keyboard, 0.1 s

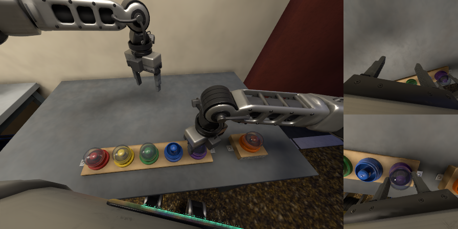R 94 379 168, 0 100 0, 89 0 46, 58. L -92 274 377, 0 100 0, 89 0 -46, 80. Base. Head 10 51. Camera 430, 0 77 63, 100 0 0

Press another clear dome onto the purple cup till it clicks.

R> r4 x9
